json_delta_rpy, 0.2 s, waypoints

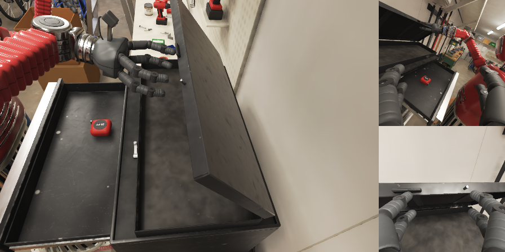R 622 -110 375, 96 -21 -19, -19 -98 11, 101, tips 19 -59 147, 18 58 146, -18 58 146, -18 -58 146. L 250 361 329, 34 -94 -10, -85 -35 39, 126, tips 18 74 147, 18 -74 147, -18 -74 147, -18 74 147. Camera 607 -525 684, 13 63 -77, 99 -11 7

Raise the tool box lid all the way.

{"right": {"position": {"x": 50.8, "y": 4.3, "z": 30.0}, "rotation": {"roll": 0.8, "pitch": 1.1, "yaw": -0.1}, "thumb": {"thumb_x": 1.2, "thumb_y": 0.2, "thumb_z": -0.4}, "index": {"index_x": 0.0, "index_y": 1.2, "index_z": 0.2}, "middle": {"middle_x": 0.0, "middle_y": 0.1, "middle_z": -0.1}, "ring": {"ring_x": 0.0, "ring_y": -1.2, "ring_z": 0.1}}, "left": {"position": {"x": 0.0, "y": 0.3, "z": -0.1}}}
